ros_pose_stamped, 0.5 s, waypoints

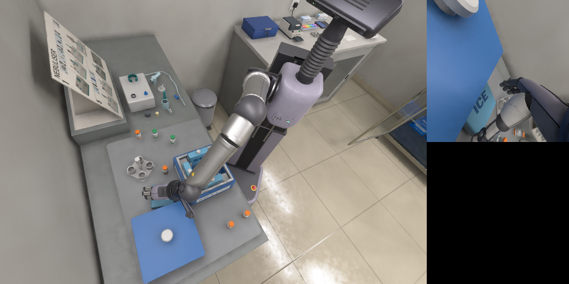R 545 -359 64, -34 -18 -92, 47 -88 -1, 81, tips 13 -17 100, 18 96 101, 3 96 101, -11 97 98. Base. Camera 738 -199 806, -55 -5 -83, -31 94 15
pose: {position: {x: 0.5454, y: -0.3588, z: 0.0638}, orientation: {x: 0.951, y: 0.239, z: -0.191, w: 0.045}}
gripper: {position: 0.0806}
thumb: {thumb_x: 0.0127, thumb_y: -0.0172, thumb_z: 0.0998}
index: {index_x: 0.0177, index_y: 0.0959, index_z: 0.1005}
middle: {middle_x: 0.0034, middle_y: 0.0963, middle_z: 0.1014}
ring: {ring_x: -0.0106, ring_y: 0.0966, ring_z: 0.0982}
base: {forward: 0.0000, left: 0.0000, turn_left: 0.000}

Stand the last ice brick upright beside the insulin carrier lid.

pose: {position: {x: 0.5445, y: -0.3576, z: 0.0254}, orientation: {x: 0.951, y: 0.241, z: -0.188, w: 0.045}}
thumb: {thumb_x: 0.0127, thumb_y: -0.0106, thumb_z: 0.1030}
index: {index_x: 0.0177, index_y: 0.0873, index_z: 0.1049}
middle: {middle_x: 0.0034, middle_y: 0.0903, middle_z: 0.1048}
ring: {ring_x: -0.0106, ring_y: 0.0908, ring_z: 0.1017}
base: {forward: -0.0001, left: 0.0000, turn_left: 0.000}
